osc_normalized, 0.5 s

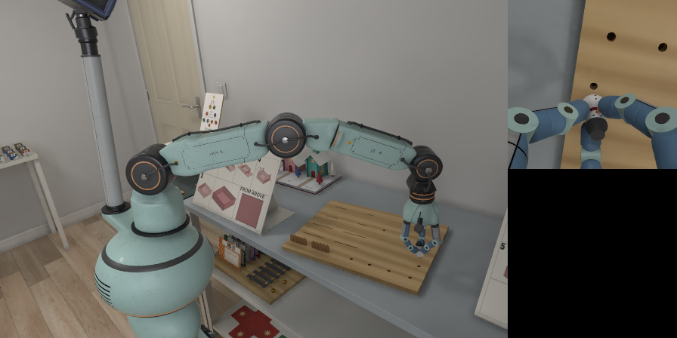R 456 -537 80, 3 -3 -100, 15 99 -2, 11, tips 0 -11 145, 13 7 146, -13 6 147. Base. Camera -400 -899 701, 59 72 -38, 74 -66 -10

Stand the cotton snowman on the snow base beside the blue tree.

[0.107, 0.348, 0.055, 0.012, 0.005, -0.019, 0.99, 0.000, 0.000, 0.000, 0.000, 0.000, 0.000, 0.005, 0.010, -0.003, 0.000, 0.000, 0.000]
